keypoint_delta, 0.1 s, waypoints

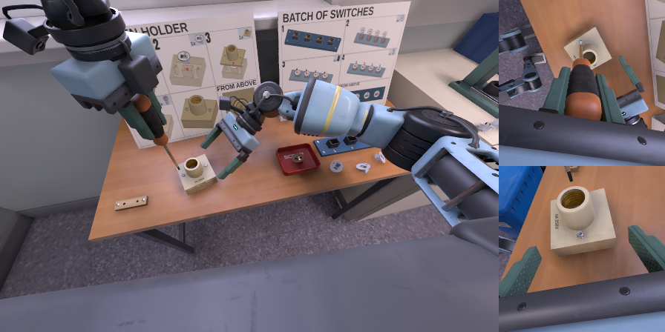R -97 379 267, -71 57 -42, -51 1 86, 108. L -173 215 225, 0 100 0, 28 0 96, 29. Camera 426, 0 84 54, 100 0 0

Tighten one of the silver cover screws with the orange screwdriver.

R483520490499501502501499504 L500517500492500473508501527
